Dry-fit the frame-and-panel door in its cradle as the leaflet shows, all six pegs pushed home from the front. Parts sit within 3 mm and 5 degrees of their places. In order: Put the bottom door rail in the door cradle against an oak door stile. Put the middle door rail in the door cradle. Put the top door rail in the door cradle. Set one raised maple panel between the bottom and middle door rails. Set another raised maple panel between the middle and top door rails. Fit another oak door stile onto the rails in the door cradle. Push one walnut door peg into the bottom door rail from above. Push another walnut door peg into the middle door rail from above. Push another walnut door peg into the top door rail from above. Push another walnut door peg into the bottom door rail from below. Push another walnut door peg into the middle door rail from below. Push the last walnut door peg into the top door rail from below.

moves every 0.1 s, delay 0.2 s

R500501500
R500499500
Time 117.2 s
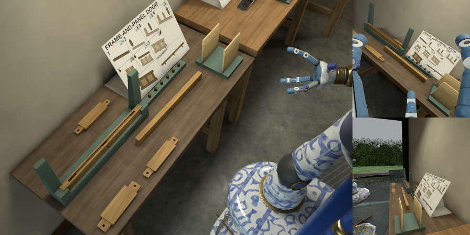C555 R599722454401507509509510599142t500418647i571541647m429541647e634676386

R500494500e495490499
R500487500e496483499
R500481501e495477499
R500476501e492475499
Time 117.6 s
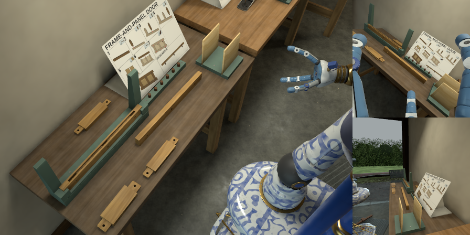C555 R599720454401507509510510599142t500418647i571541647m429541647e634675386

R500476500e492474498
R500478500e493475498
R500480500e495476499
R500480500e496477499
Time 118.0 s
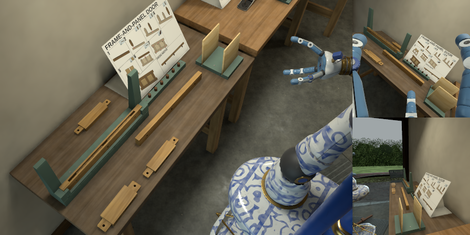C555 R599708454401507509510510599142t500418647i571541647m429541647e633663386

R500480500e495477499
R500481500e495477499
R500481500e496477499
R500481500e496477499
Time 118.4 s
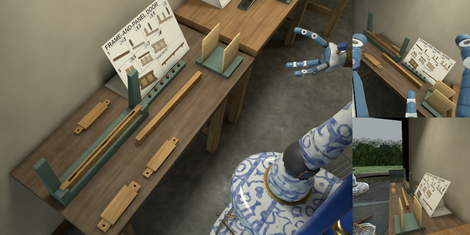C555 R599699454401507509510510599142t500418647i571541647m429541647e633654386

R500481500e495477499
R500485500e497478500
R500491500e500483500
Re498491499
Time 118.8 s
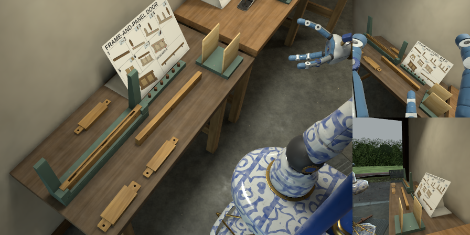C555 R599691454401507509510510599142t500418647i571541647m429541647e633645386

hold
hold
hold
hold
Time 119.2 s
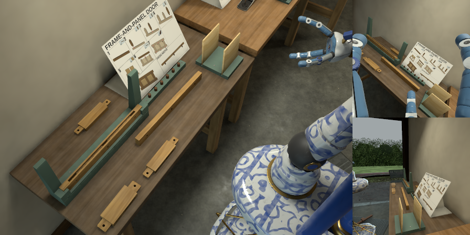C555 R599690454401507509510510599142t500418647i571541647m429541647e634644386

R492506498503497500500t500505500i496498500m504498500
R483511495506493499500t500510500i491495500m509495500
R474515491508490498500t500511500i490494500m510494500
R468518488510488498500t500510500i491495500m509495500
R463521487511486498500t500507500i491495500m509495500
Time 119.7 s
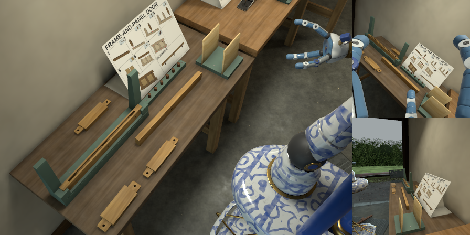C555 R594693452400507503503504600133t500426647i564537647m436537647e635644388

R462522486512485497500t500506500i492495500m508495500
R461522486512486497500t500505500i497498500m503498500
R461521485513486497500t500506500i497498500m503498500e495500510
R461521485513485497500t500504501i489494500m511494500
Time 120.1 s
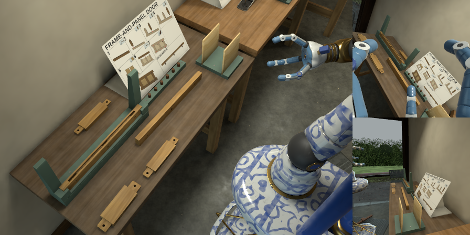C555 R578702446402511484483488598110t500436647i554531647m446531647e636646394

R461522485513485497500t500497500i499500500m501500500
R461522484513486497500t500501499i501501499m499501499
R461521484513487497500t500501499
R462521484513486497500
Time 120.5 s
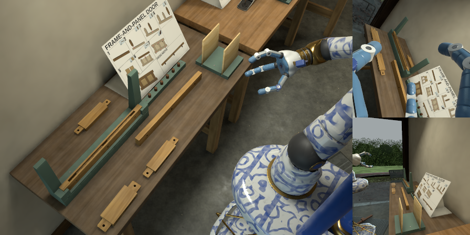C555 R564709440407518468464473589098t500439648i548528647m452528647e636648400

R462521484513486497500i501500500m499500500
R463521485513487497500
R463521484513487497500
R463521484513486498500
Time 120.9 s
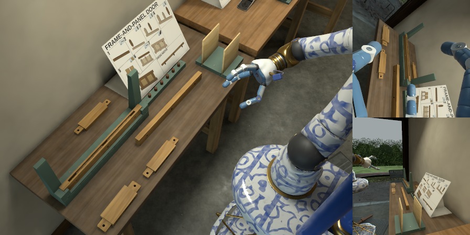C555 R546719431417529452444457571104t500440647i552530646m448530646e631650412

R464521484513486498500
R464521484513486498500
R464521483513486498500
R464521483513487498500
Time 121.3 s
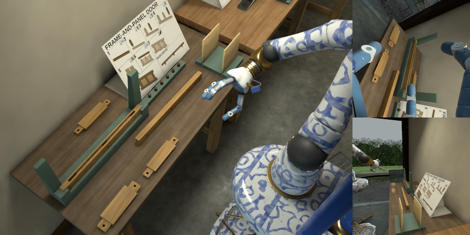C555 R531728423430541442430448548104t500440647i552530646m448530646e623653423

R465521482513487499500
R465521482514486499500
R465521482514486499500
R465521482513486499500
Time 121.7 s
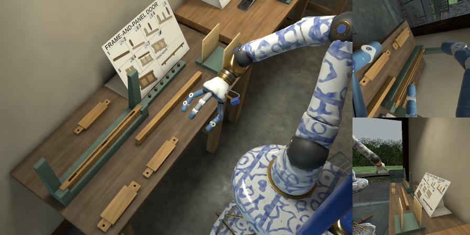C555 R516737415443553437422442522104t500440647i552530646m448530646e609656432

R466521481513486499500
R466521480513486499500
R466521480513486500500
R467521480513486500500
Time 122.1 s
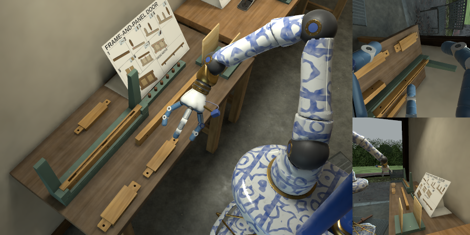C555 R502746407458565437419441493104t500440647i552530646m448530646e590659436

R467521480513486500500
R467522479513486500500
R467522478513486500500
R468522478513486500500
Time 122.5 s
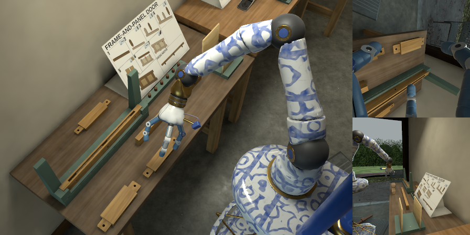C555 R488756398472576442424445465104t500440647i552530646m448530646e570663433

R468522479512486501500
R469522479512485501500
R470522479513485501500
R471522480513485501500
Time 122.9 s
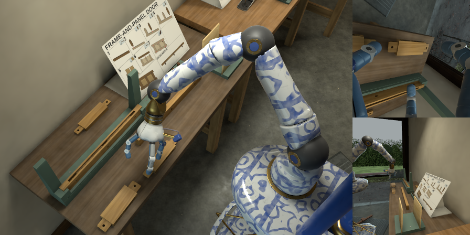C555 R475765389483585450435452441104t500440647i552530646m448530646e551669426

R472523480513486501500
R474523482513486500500
R476522482513486501500
R478522484513485501500
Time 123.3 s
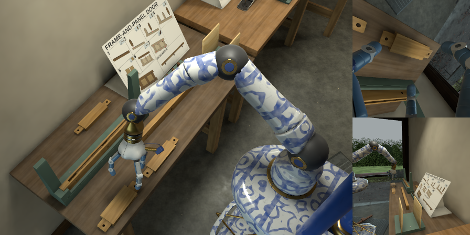C555 R463774381492593464451465420104t500440647i552530646m448530646e535677414

R480523485513485501500
R482523487513486501500
R485523489513486501500
R490521492512486501500
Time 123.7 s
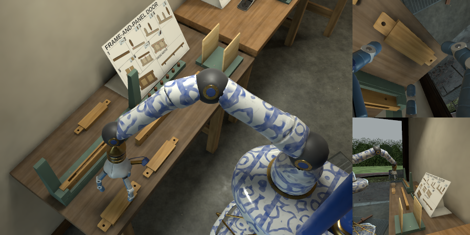C555 R454784374498598480471480406104t500440647i552530646m448530646e524686401

R493520495511488500500
R496516497509491500500
R497512498507493500500
hold
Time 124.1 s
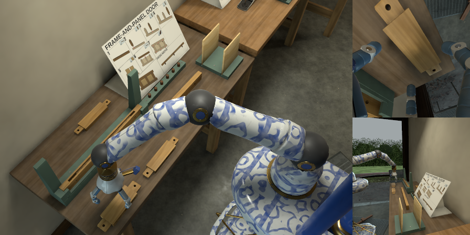C555 R450792371500600495489495401104t500440647i552530646m448530646e519694391

R500502501501499501500
hold
hold
hold
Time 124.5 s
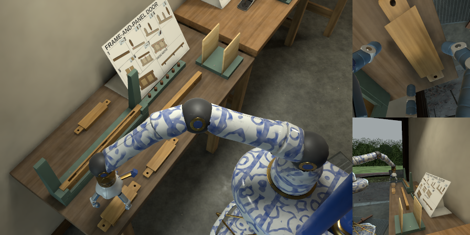C555 R450794371500600500495500400104t500440647i552530646m448530646e518694389

hold
R500502500
hold
hold
hold
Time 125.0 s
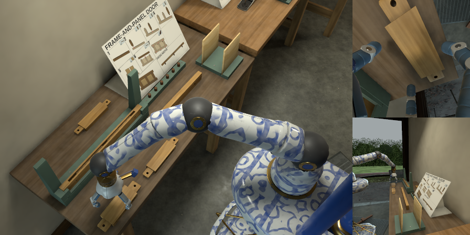C555 R450795371500600500494500400104t500440647i552530646m448530646e518694389

R502508499
R503515498500499499500
R502520498
R501521498t500503500i497499500m503499500
R501519499t500509500i492496500m508496500
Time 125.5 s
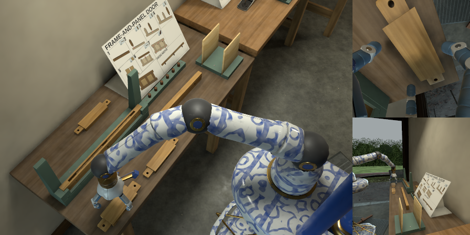C555 R450798371501600500495500400104t500440647i552530646m448530646e517697389

R501516499t500512500i489494500m511494500
R500510500i489494500m511494500
Rt500505500i490494500m510494500
Rt500503500i495497500m509494500
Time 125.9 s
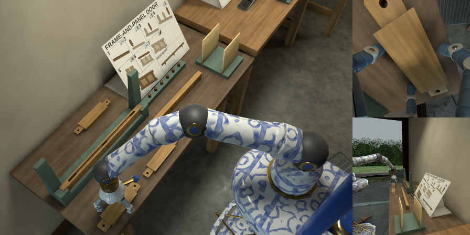C555 R451805370501600500495500400086t500450647i544526646m456526646e516701388

Rt500501500i496498500m503499500
Rt500507499i490494499m508498499
Rt500512498i483489496m514495497
Rt500513498i481488496m516494497
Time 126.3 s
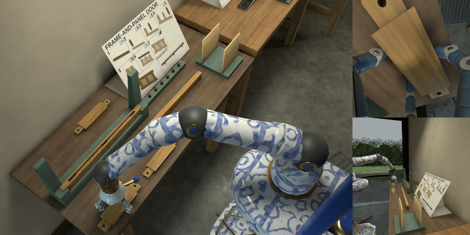C555 R451806370501600500495500400077t500453647i541524647m461521647e516701388

Rt500514498i478486495m518494496
Ri479486495m515498497
Rm515500497
Rt500510498m514501497
Ri479485495m515502497
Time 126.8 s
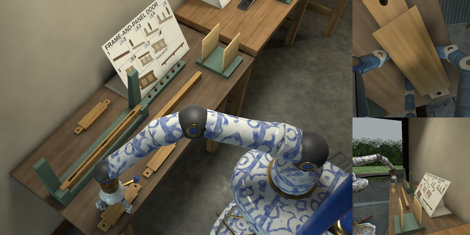C555 R451806371501600500495500400069t500459646i541524647m466516646e516701388

R500500500
R500492500501499501500i479485495m515503497
R499484500503498501500
R498481499508494502500i477488495m513494496
R496482500512491503500
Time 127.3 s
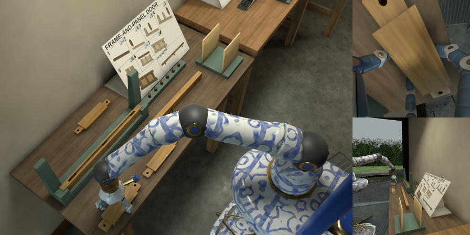C555 R451802371500600502497502400069t500459646i543524647m467518646e517698388

R493483500514489503500
R491483502516489503500m513499497
R489482502516489504500i478486495m513501498
R488482503516489504500
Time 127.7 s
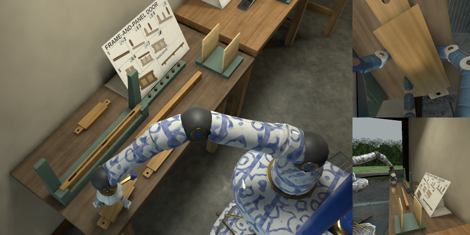C555 R448796371495598517509518402066t500461646i542525647m468512645e518694382

R488482504516489504500i479485495m513502498
R487483504517489504500
R488484504517489504500m513503497
R487484504516489504500
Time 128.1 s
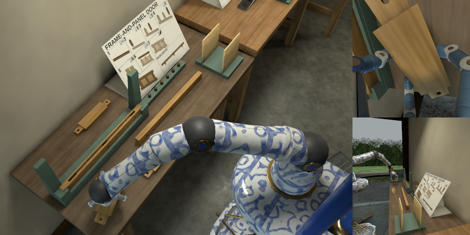C555 R442787374483590540524543413065t500461646i543524647m468513645e519691370

R488484505516489504500
R488483505516489504500
R488483504517489504500
R487484504517489504500i478485495m513504497
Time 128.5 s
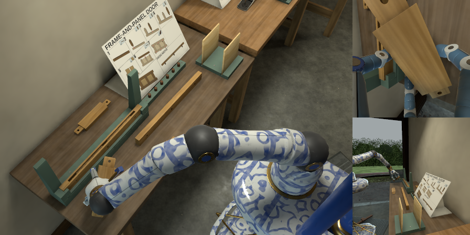C555 R437780376472579554533561428065t500461646i543524647m469513645e520690364

R487485504516489503500
R487485505516489503500
R487485505517489504500i476488495m510497497
R486485504517489504500
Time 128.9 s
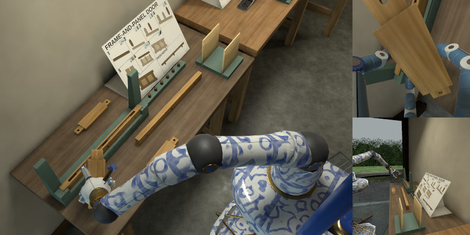C555 R431772379457561567541579454066t500462646i544523647m470515645e522690356

R486486504517489504500
R485487505516489503500i478486495m512500497
R485488504516489503500
R484488504517489504500
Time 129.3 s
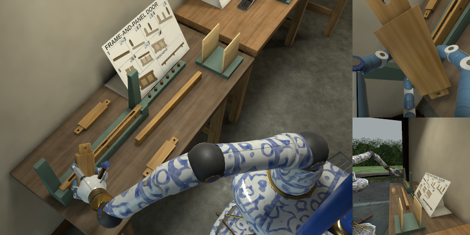C555 R424765381443542571542589480065t500462646i542525647m469512645e523692351

R484489503517489504500
R484491503516490504500i479484495m512502497
R485493503516490503500
R486496503516489503500
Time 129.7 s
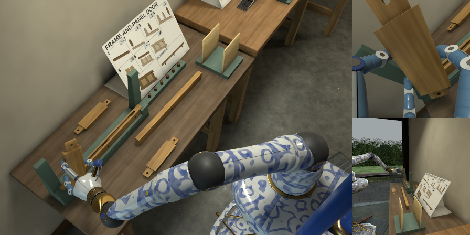C555 R417759382431522569538592509065t500462646i542525647m469512645e522696347

R488499503516489503500e498509498
R492502503515491503500
R495503502511493502500m512503498
R498503500508494501500
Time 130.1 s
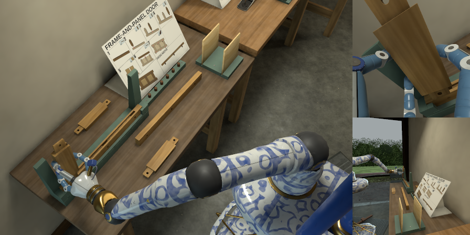C555 R411758383421505561532588534065t500462646i543524647m469512644e521703346

hold
hold
hold
R499505501501501501500i479484495
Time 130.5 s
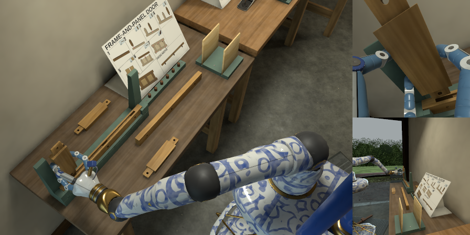C555 R410758383418500557529586542065t500462646i543524647m469513645e521705345

R499509502501501502500
R499511501
R499509501
hold
